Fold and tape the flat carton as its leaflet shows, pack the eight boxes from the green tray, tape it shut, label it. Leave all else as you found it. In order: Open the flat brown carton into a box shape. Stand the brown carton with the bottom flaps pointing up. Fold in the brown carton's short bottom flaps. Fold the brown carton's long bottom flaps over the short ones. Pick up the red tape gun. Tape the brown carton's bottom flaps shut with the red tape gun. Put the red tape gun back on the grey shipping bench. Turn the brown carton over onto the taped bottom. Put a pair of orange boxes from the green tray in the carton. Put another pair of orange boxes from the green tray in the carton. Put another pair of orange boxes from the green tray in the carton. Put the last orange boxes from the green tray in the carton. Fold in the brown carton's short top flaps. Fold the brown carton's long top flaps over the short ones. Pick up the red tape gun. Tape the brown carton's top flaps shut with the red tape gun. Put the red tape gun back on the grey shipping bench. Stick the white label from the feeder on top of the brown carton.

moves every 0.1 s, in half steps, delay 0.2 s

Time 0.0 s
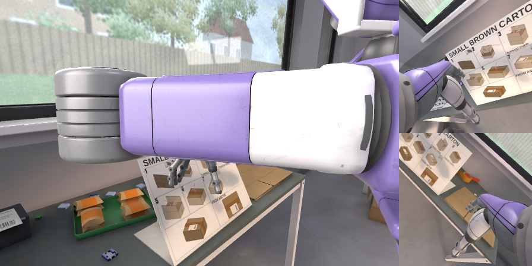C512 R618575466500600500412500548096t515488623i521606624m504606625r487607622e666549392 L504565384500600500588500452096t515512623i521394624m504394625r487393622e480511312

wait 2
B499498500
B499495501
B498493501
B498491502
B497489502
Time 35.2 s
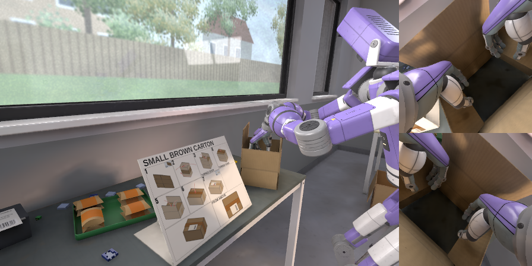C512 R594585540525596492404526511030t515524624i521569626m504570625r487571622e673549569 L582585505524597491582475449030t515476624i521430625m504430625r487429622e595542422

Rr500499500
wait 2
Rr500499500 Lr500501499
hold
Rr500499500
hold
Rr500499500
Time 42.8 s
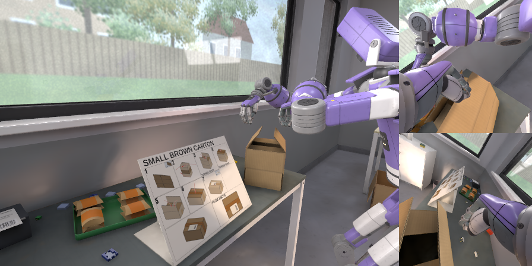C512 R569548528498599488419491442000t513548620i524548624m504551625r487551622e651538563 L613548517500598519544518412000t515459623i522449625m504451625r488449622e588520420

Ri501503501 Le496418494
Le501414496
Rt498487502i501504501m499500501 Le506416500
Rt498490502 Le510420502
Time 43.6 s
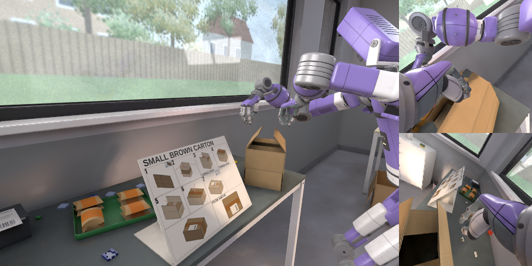C512 R569548528498599488419491442001t511536622i525553626m503551626r487551622e651538563 L613548516500598520544518412000t514459623i522449625m504451625r488449622e588493419

Rt502498500i498497499m501499499
Rt503514495i497489495m501494497 B501501499
Rt505528488i497481491m501490495 B503503495
Rt506533483i497480489m501489494 B508508489
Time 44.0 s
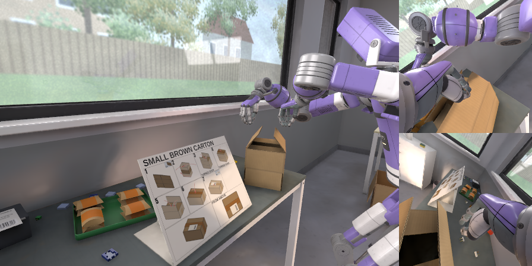C512 R569548528498599488419491443000t513536621i522548625m504550625r487551622e651538563 L613548517500598519544518412000t514459623i522449625m504451625r488449622e588493419

Rt505524488i499484492m501493496 L498500499 B514514481
Rt504515493i501488494m500495497 B519519473
Rt503507497i501494497m499497499 B524523467
Rt502499500i504498500m499500500 B528527461
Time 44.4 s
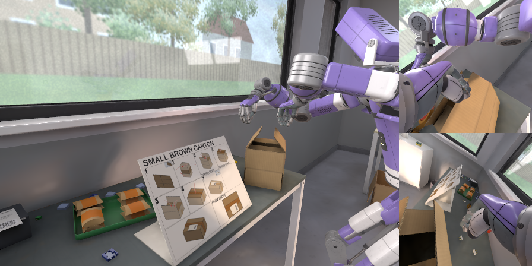C512 R566548532497599488416491447000t512543620i518547624m505548624r487551622e650538562 L610548517501598519539517410000t514459623i522449625m504451625r488449622e580493422

Rt502492502i505503501m500502501 B532530456
Rm500502501 B534532453
B537534450
Rt502508498i500497499m500498499 B539536446
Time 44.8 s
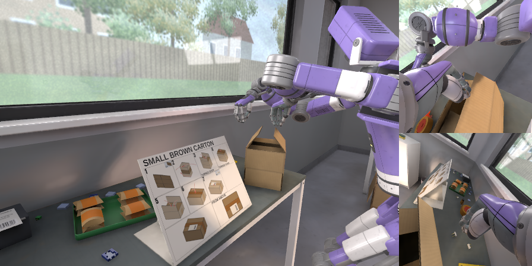C512 R560548539496599488410491457000t513537621i522547625m503550625r487551622e647538560 L602548520503598519528517406000t514459623i522449625m504451625r488449622e560493429

Rt504524490i498489494m501493496 B539536447
Rt506534482i498483490m502489494 B539536447
Rt504526487i498485492m501492496 B537534449
Rt504515493i500490495m500495497 B536533451
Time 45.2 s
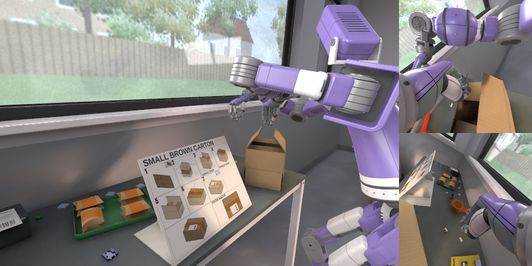C512 R554548551494599489404491472000t513543619i520547624m505548624r487551622e643538557 L592548525506598518513517402000t514459623i522449625m504451625r488449622e537493442

Rt502506497i502494498m498497498 B534531454
Rt501497500i501500500m500500499 B530528459
Rt500489503i498507503m500502501 B526525463
Rt500491502 Lt501497500i499503499 B522521469
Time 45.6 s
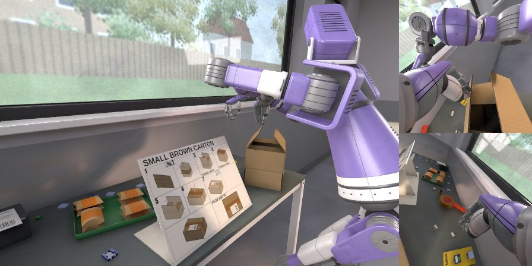C512 R550548562492599490401491485000t513543619i524545624m503549624r487551622e640538556 L584548531509598517499517402000t514459623i522449625m504451625r488449622e518493456

Rt500493502m500501501 B517516476
Rt501508498i499495498m500497499 B512512483
Rt504524491i497485493m501493496 Li500503499 B506507490
Rt506534482i497479488m501489493
